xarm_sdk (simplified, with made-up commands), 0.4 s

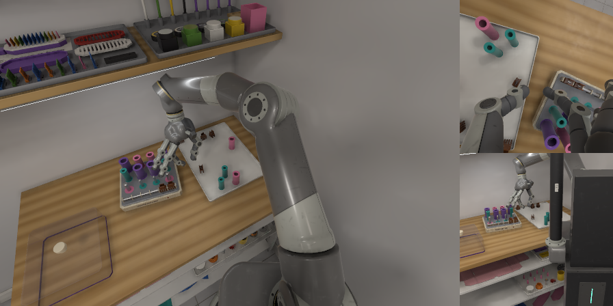R 551 343 129, -26 -12 -96, -66 74 9, 26, tips 0 -26 176, 30 125 157, 0 23 178, -30 124 157. Base. Camera 18 159 779, 66 2 -75, 3 -100 0
arm.set_servo_cartesian([551.0, 342.9, 128.6, 174.5, -15.9, -136.6])
arm.set_gripper_position(144)
arm.move_thumb(0.0, -25.8, 176.0)
arm.move_index(30.3, 124.5, 156.7)
arm.move_middle(0.0, 23.4, 178.4)
arm.move_ring(-30.3, 124.5, 157.0)
base.move(0.0, 0.0, 0.0)

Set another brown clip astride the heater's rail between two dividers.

arm.set_servo_cartesian([585.6, 303.7, 110.3, 172.9, -19.9, -161.7])
arm.set_gripper_position(143)
arm.move_thumb(0.0, -25.9, 175.9)
arm.move_index(30.3, 124.1, 157.1)
arm.move_middle(0.0, 23.1, 178.3)
arm.move_ring(-30.3, 124.4, 157.1)
